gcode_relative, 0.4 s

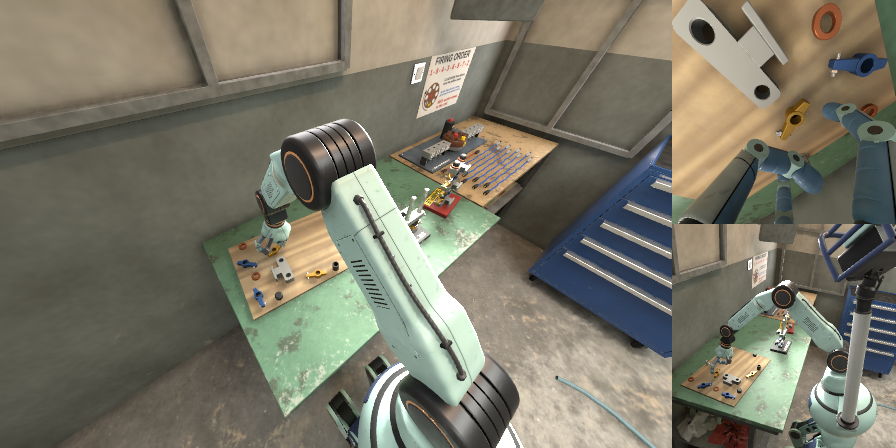R 567 24 61, 19 4 -98, 95 24 20, 78, tips 0 27 98, 49 28 147, -50 29 147. Base. Head -37 47. Camera 38 162 709, 55 -42 -73, -61 -80 0

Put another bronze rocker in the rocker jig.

G91 G1 X-2.5 Y0.1 Z-29.9 A0.6 B-0.1 C2.3 S77.2
M100 (thumb) 0.0 0.9 2.5
M100 (middle) 1.3 -0.4 -0.4
